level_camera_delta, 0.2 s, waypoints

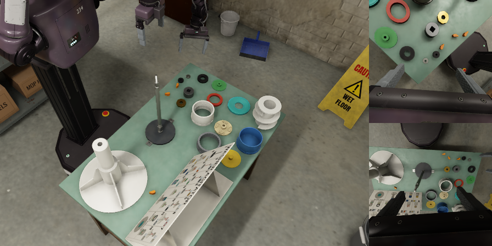R -99 701 889, 0 100 0, 48 0 88, 110. L 61 1033 1176, -14 95 -28, -98 -18 -11, 110. Base. Camera 1915, 2 82 58, 100 -2 0

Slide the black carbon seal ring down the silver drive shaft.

R500500500 L511507491509516493500 B500500500
